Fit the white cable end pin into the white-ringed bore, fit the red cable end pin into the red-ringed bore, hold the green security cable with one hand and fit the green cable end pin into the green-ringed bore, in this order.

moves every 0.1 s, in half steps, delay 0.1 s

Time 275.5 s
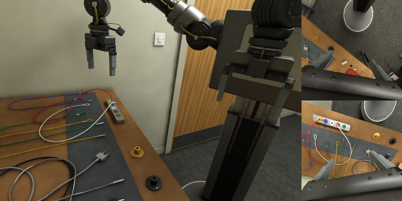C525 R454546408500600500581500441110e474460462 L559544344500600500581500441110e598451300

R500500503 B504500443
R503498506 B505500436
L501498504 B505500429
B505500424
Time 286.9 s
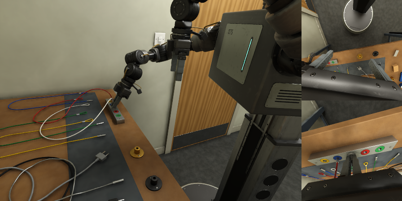C525 R455608452455586477544500410007e518544521 L525544404500600500503500400110e513451347

hold
hold
hold
hold
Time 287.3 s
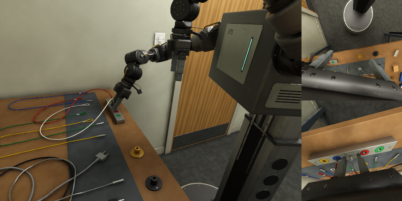C525 R455608452455586478544500410031e518544520 L525544404500600500503500400110e513451347

hold
R500502503
R510498507
R520494514e511488520
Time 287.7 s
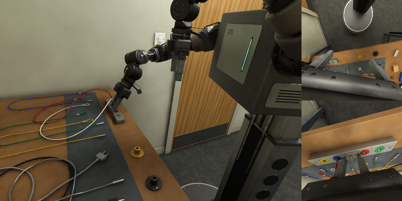C525 R455608452455586478544500410031e518544520 L525544404500600500503500400110e513451347

R523490528
R513488541
R495492548
R478498548
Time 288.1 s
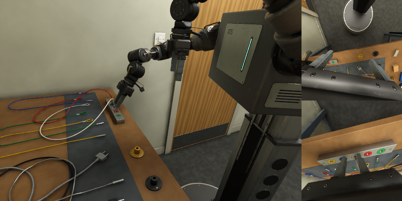C525 R458607458455587478544500410032e521542525 L525544405500600500503500400110e513451347

R468504530
R465506507
R470506490
R477504489
